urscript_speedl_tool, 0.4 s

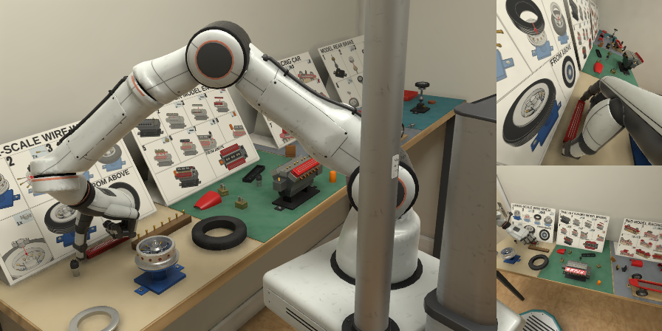R -373 621 1069, -20 97 17, 67 1 74, 79, tips 21 -1 176, 21 137 178, 9 62 105, -14 57 94, -30 55 84. Base. Camera 641, -2 38 92, 100 5 0

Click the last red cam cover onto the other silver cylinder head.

speedl(in_tool([0.005, 0.003, -0.020, 0.00, -0.01, 0.00]), a=5)
rq_move(138)
set_thumb([0.003, 0.048, 0.002])
set_index([0.003, -0.052, 0.004])
set_middle([0.000, -0.001, -0.018])
set_ring([0.000, 0.000, -0.014])
set_little([0.002, 0.003, -0.016])
set_base([0.000, 0.000, 0.000])
